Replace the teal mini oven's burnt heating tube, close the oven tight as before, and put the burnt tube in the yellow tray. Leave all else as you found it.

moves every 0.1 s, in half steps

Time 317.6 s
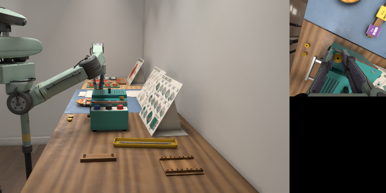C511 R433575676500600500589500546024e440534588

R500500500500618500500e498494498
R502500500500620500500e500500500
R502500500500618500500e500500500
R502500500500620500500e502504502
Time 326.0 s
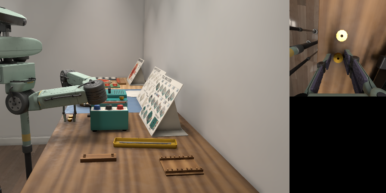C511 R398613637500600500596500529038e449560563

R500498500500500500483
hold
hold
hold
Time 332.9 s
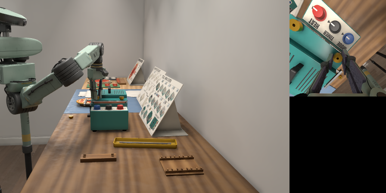C511 R441574616500600500425500434024e428533528

R498504500500618500500
R498504500500578500500e485480496
R498504500500532500500
hold
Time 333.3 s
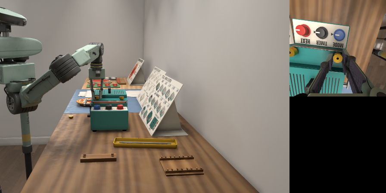C511 R441574616501600500403500475024e426529528

hold
R500502502500450502510
R500500502500400502500
R500500502500374500500e549572512
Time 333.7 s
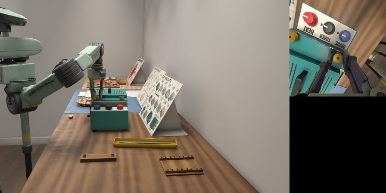C511 R441574616500600500423500436032e429534529

R500500500500372500500e541562514
R500502500500374500500e522534511
R500500502500372500500e505506503
R498500500500374498500e496492499
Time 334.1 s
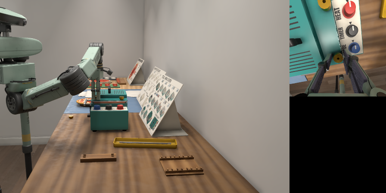C511 R441574616500600500503500400034e434542530

R498500500500374498500e498496500
R500500498500374500500e502506502
R500500500500372500500e502504502
R500500500500374500500e500500500
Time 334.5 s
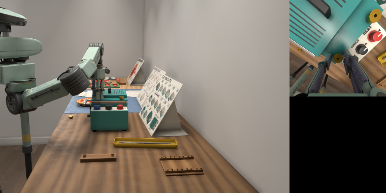C511 R441574616500600500579500439034e434542530

R500500500500374500500e500498500
R500500498500372500500e500500500
R500500500500374498500e498498498
R500500500500374498500e500500500
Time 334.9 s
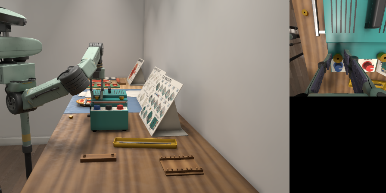C511 R441574616500600500597500524034e434542530

R500500500500372500500e500500502
R500500500500374500500e500500500
R500502498500374500500e498498498
R500500498500372498500e500500500
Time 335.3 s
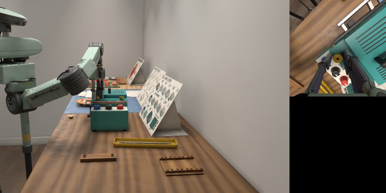C511 R441574616500600500542500591034e434542530

R502500500500372500500e505506503
R502500500500372500500e503504504
R502500500500374500494e496492499
R500500500500372498500e496492499
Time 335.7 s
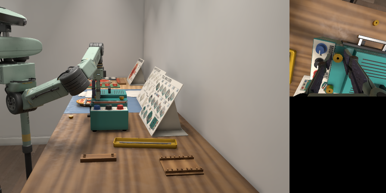C511 R441574616500600500454499589032e434542530

R500500500500390498487e498496500
R500502500500474500500
R500500502500564500500
R498500500500616500500e458436489
